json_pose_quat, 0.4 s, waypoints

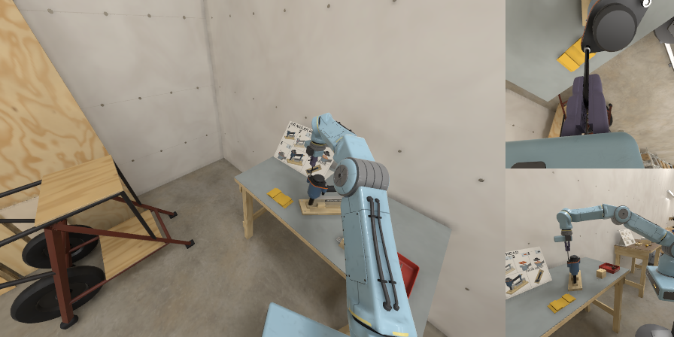R 720 164 1096, -1 -1 -100, -84 -54 1, 4. Camera 20 214 1582, 73 27 -63, 34 -94 0
{"arm": {"position": [0.720, 0.164, 1.096], "rotation": [0.006, 0.879, -0.477, -0.002], "gripper": 0.004}}

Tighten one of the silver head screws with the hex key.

{"arm": {"position": [0.719, 0.163, 1.093], "rotation": [0.005, 0.908, -0.418, -0.004], "gripper": 0.000}}
